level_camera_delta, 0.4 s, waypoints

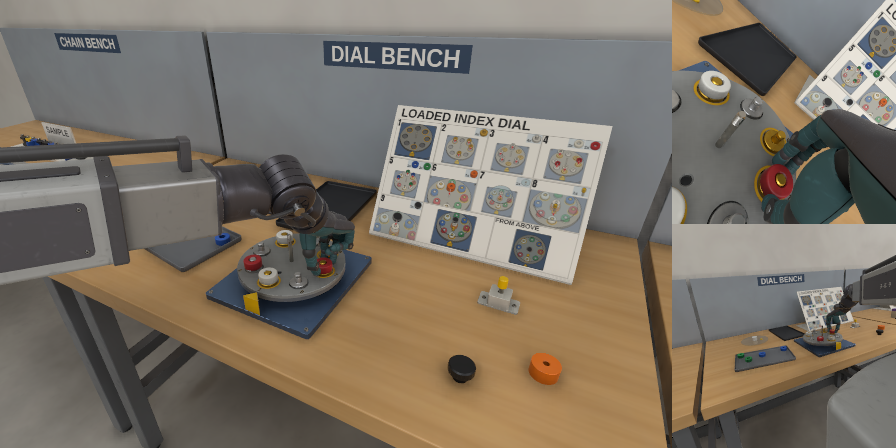R -36 430 614, 0 100 0, 47 0 88, 29, tips 15 24 122, 24 68 123, 6 69 123, -8 30 75, -18 32 67. Base. Camera 494, -1 50 87, 100 3 0

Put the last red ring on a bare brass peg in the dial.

R500500500500500500499t500499500i499500500m500499500r500500501l500500500 B500500500
